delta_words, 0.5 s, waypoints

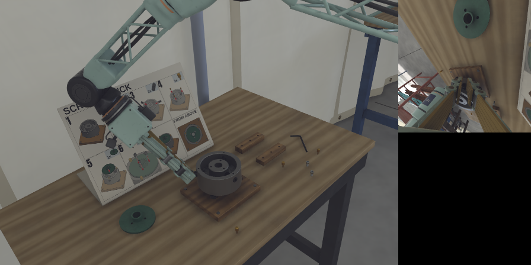R -91 643 767, 63 76 -15, -19 34 92, 14. Camera 1597, -5 56 83, 100 8 0

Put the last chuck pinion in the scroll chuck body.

R right 3 tipaway 0 open 14
